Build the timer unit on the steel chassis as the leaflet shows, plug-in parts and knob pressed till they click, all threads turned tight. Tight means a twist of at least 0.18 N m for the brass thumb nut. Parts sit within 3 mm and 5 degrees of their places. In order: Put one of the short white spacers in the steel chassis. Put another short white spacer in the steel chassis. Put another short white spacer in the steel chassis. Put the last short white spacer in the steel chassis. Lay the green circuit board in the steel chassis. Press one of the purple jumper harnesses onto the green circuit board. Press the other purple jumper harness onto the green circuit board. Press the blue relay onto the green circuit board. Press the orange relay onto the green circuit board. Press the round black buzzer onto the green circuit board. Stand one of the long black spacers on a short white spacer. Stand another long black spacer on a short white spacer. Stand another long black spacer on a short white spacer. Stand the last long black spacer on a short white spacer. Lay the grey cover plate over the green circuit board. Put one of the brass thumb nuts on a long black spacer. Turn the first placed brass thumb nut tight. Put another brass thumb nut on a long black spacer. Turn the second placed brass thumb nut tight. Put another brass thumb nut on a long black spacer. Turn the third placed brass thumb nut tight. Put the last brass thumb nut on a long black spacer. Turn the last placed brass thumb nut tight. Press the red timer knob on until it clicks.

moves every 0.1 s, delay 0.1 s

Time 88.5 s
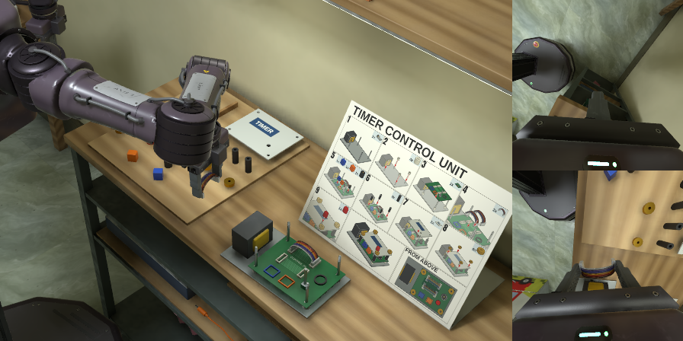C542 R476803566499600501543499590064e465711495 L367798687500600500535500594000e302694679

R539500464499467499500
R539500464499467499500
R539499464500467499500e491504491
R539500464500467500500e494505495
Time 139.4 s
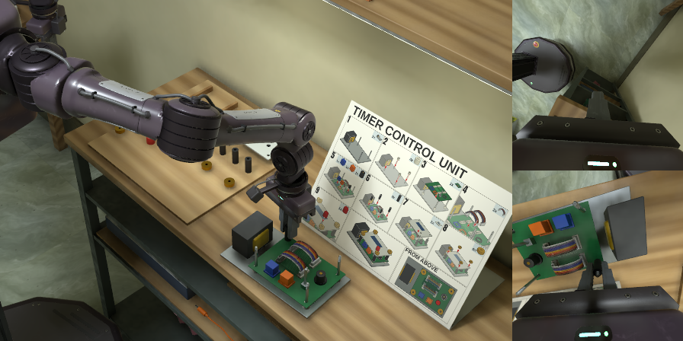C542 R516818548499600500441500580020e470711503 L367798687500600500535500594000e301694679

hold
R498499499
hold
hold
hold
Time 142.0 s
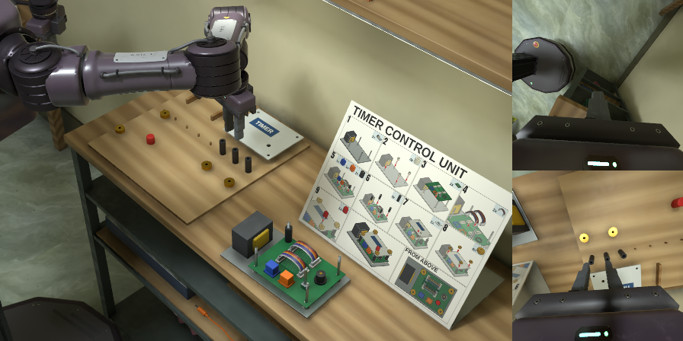C542 R483800614500600500441500581028e478705548 L367798687500600500535500594000e301694679

R484527529
R490528517
R495524507
R498513501
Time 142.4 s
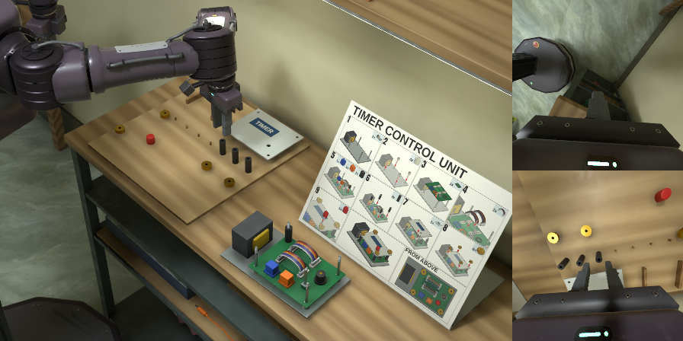C542 R477811625500600499441500581028e476711559 L367798687500600500535500594000e301694679

hold
R500499498
hold
hold
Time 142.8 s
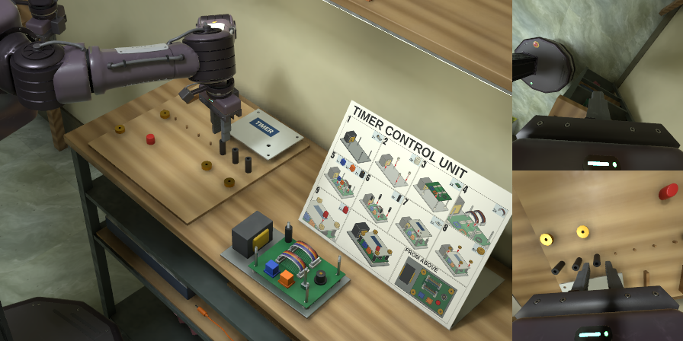C542 R477813626500600500441500581028e476712559 L367798687500600500535500594000e301694679

hold
R500500499
R501500498
hold
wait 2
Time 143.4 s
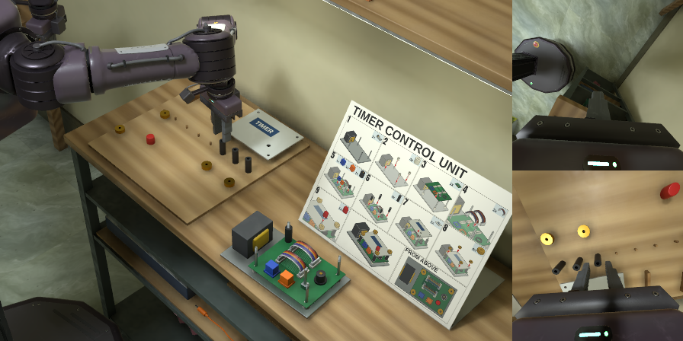C542 R478814625500600500441500581028e476712558 L367798687500600500535500594000e301694679

R499508500
R499517500
R499520499
R499516500500500500472
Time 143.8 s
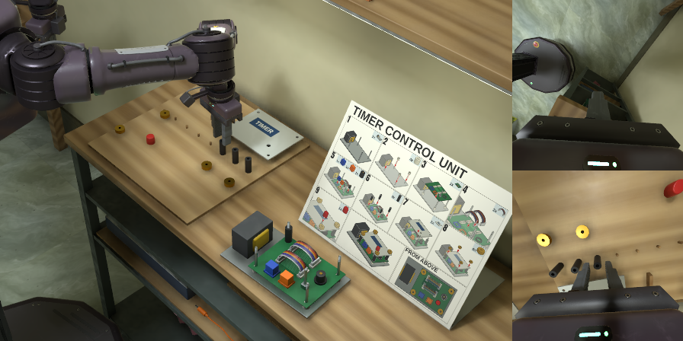C542 R478819625500600500441500581028e475715560 L367798687500600500535500594000e301694679

R499509499
R500502499
hold
hold
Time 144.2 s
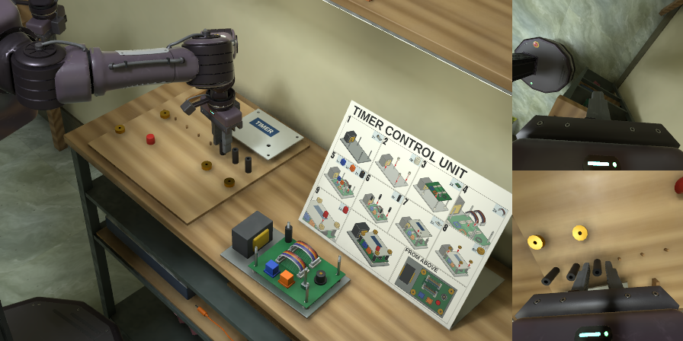C542 R478822626500600500441500581024e475716561 L367798687500600500535500594000e301694679

hold
hold
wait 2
R499487498
R500473497
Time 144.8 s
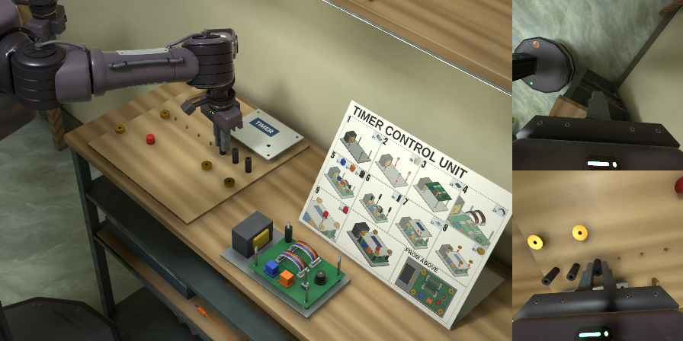C542 R478822625500600500441500581014e475715560 L367798687500600500535500594000e301694679

R504461493
R507456487
R512459478e505478477
R518466469
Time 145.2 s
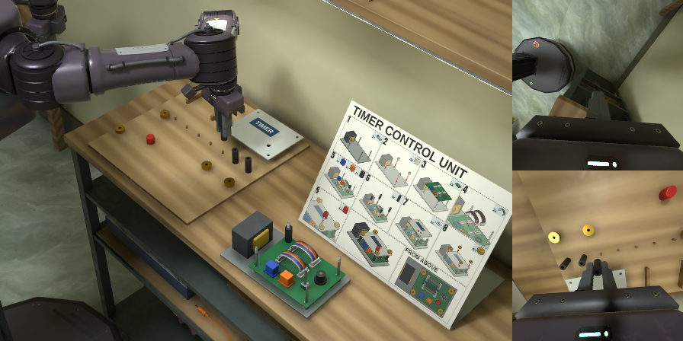C542 R479807623500600500441500581014e477709554 L367798687500600500535500594000e301694679

R522476462
R525486458
R527494457
R527498456
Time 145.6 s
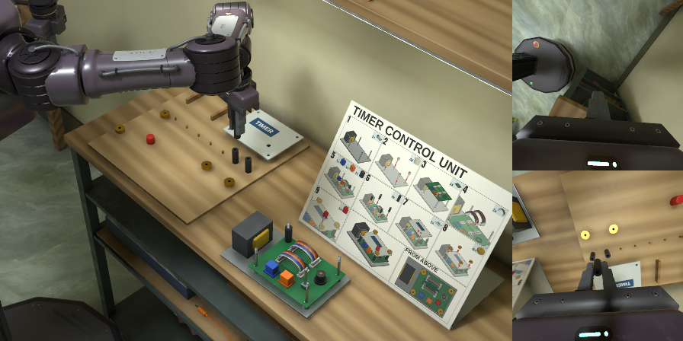C542 R490796605500600500441500581014e478704533 L367798687500600500535500594000e301694679

R526500456
R526500457
R526499457
R526499456
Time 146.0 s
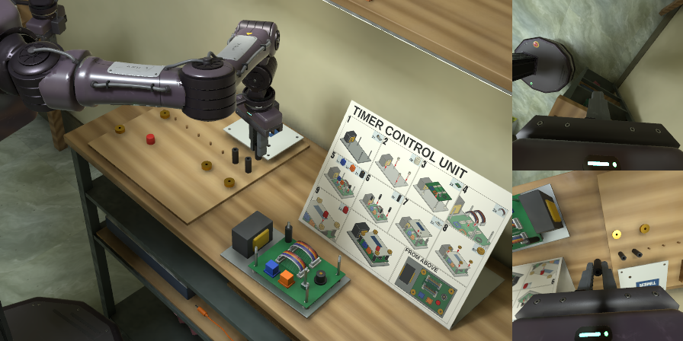C542 R503796585500600500441500581014e476706518 L367798687500600500535500594000e301694679

R526499456
R526499457
R526499457
R526499457
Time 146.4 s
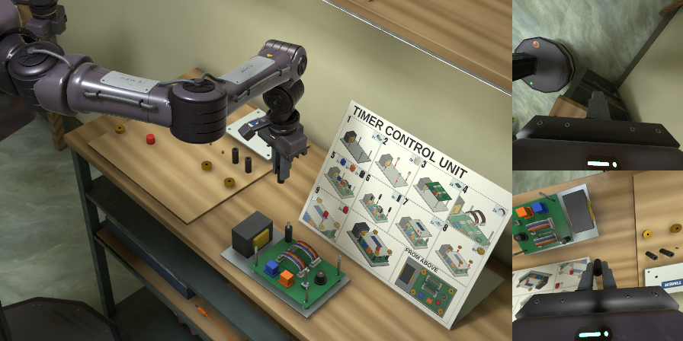C542 R515796566500600500441500581014e472707507 L367798687500600500535500594000e301694679

R526499457
R526499457
R525499457
R525499457
